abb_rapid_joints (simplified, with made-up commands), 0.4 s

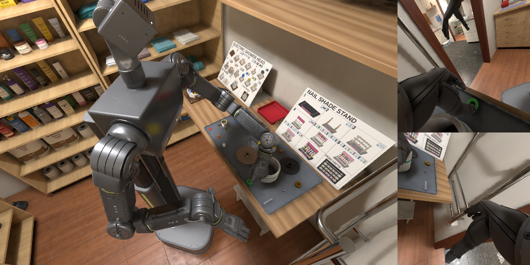R joints -17 18 -9 131 3 -75 19, 381 -200 138, 0 0 -100, 100 0 0, 81, tips 13 -10 103, 18 89 104, 3 90 105, -11 90 102, -24 88 86. L joints 32 26 -53 77 81 -69 -49, 426 60 69, -31 -5 -95, -14 99 0, 22, tips 13 -15 105, 13 -63 105, 5 -36 62, -9 -34 55, -18 -33 50. Torso joints 930. Base. Camera 399 -407 925, -26 60 -75, 96 27 -11
T_ROB_R: MoveAbsJ [-16.8,17.9,-9.2,130.9,3.0,-75.0,19.1], v10, fine, tool0;
T_ROB_R: g_MoveTo 80.6;
T_ROB_R: Set_thumb [12.6,-10.4,103.3];
T_ROB_R: Set_index [17.7,89.0,104.3];
T_ROB_R: Set_middle [3.3,89.6,105.3];
T_ROB_R: Set_ring [-10.5,89.9,102.2];
T_ROB_R: Set_little [-23.7,87.9,85.8];
T_ROB_L: MoveAbsJ [32.4,25.9,-52.9,76.6,81.5,-68.8,-49.4], v10, fine, tool0;
T_ROB_L: g_MoveTo 22.4;
T_ROB_L: Set_thumb [12.8,-14.8,105.0];
T_ROB_L: Set_index [12.9,-63.4,105.2];
T_ROB_L: Set_middle [5.1,-36.1,61.9];
T_ROB_L: Set_ring [-8.5,-34.2,55.0];
T_ROB_L: Set_little [-17.5,-32.8,50.0];
Set_torso [930.0];
Set_base [0.0,0.0,0.0];

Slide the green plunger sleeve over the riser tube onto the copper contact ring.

T_ROB_R: MoveAbsJ [-16.8,18.0,-9.2,130.8,3.0,-75.0,19.1], v10, fine, tool0;
T_ROB_R: Set_thumb [12.5,-10.3,103.3];
T_ROB_L: MoveAbsJ [32.7,25.1,-53.5,75.6,81.0,-68.4,-49.9], v20, fine, tool0;
T_ROB_L: Set_index [13.1,-63.8,104.9];
T_ROB_L: Set_little [-17.2,-32.9,50.1];
Set_base [0.1,-0.2,0.0];
